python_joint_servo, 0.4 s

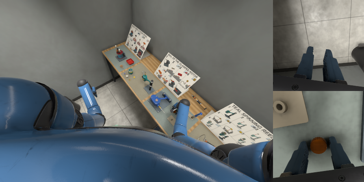R joints 15 4 75 0 -80 28, 438 -313 16, 0 0 -100, 68 74 0, 44. L joints 43 9 91 0 -99 -13, 382 496 132, 0 0 -100, -50 86 0, 23. Torso joints 830. Base. Camera 94 14 936, 47 10 -88, 21 -98 0
right.servo_j([0.263, 0.079, 1.311, -0.002, -1.390, 0.481])
right.gripper.move(0.044)
left.servo_j([0.751, 0.152, 1.586, 0.002, -1.734, -0.224])
left.gripper.move(0.023)
torso.move(0.830)
base.move(0.000, 0.000, 0.000)

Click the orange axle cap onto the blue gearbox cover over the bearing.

right.servo_j([0.263, 0.080, 1.306, -0.002, -1.386, 0.482])
right.gripper.move(0.024)
